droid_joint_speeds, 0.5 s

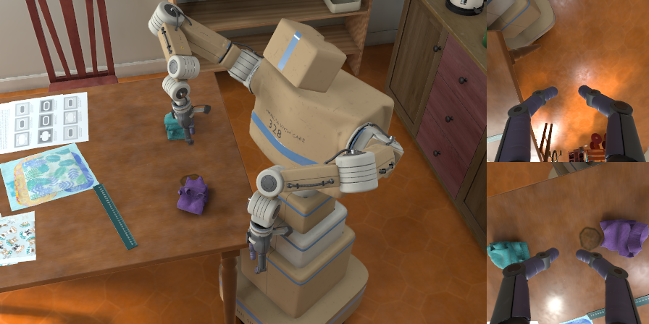R joints 140 47 -123 134 -73 36 126, 254 -304 941, -19 1 -98, 69 71 -12, 24, tips 0 -21 144, 0 20 144. L joints 130 18 -127 94 -61 29 44, 449 204 937, 8 -3 -100, 49 87 1, 30, tips 0 24 146, 0 -23 147. Torso joints 419. Base. Camera 1100 829 2265, -48 -50 -72, -73 69 1

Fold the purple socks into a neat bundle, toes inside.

[-0.34, -0.54, 0.11, -0.32, 0.26, -0.36, 0.41, 0.74, 0.000, -0.011, 0.004, 0.000, 0.013, 0.007, 0.01, 0.00, 0.00, 0.01, 0.00, 0.00, 0.00, 0.76, 0.000, 0.000, 0.000, 0.000, 0.000, 0.000, -0.001, 0.000, 0.000, 0.000]
